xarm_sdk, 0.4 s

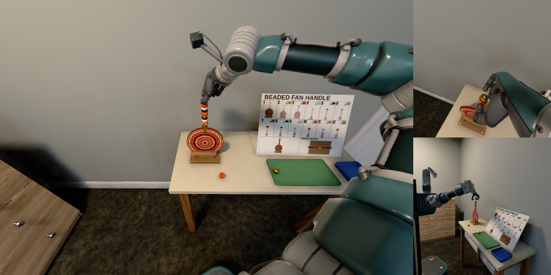R 554 -220 317, 19 39 -90, 90 -44 0, 19, tips 17 24 107, 17 70 108, 7 44 74, -10 40 66, -22 39 60. Base. Head -25 42. Camera 128 -40 554, 67 -31 -67, -42 -91 0
arm.set_servo_cartesian([553.7, -220.3, 316.9, -179.9, -25.4, 63.8])
arm.set_gripper_position(164)
arm.move_thumb(17.0, 23.5, 106.5)
arm.move_index(17.0, 70.2, 107.9)
arm.move_middle(6.6, 44.0, 73.8)
arm.move_ring(-9.9, 40.2, 65.7)
arm.move_little(-21.6, 39.1, 59.7)
base.move(0.0, 0.0, 0.0)
head.move(-25.0, 42.0)

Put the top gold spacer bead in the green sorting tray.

arm.set_servo_cartesian([548.3, -221.2, 312.9, -179.9, -25.4, 63.8])
arm.move_thumb(17.5, 24.2, 106.5)
arm.move_index(16.8, 70.0, 107.8)
arm.move_middle(6.6, 43.7, 73.4)
arm.move_ring(-10.0, 40.2, 65.9)
arm.move_little(-21.4, 39.1, 59.7)
head.move(-24.9, 42.0)
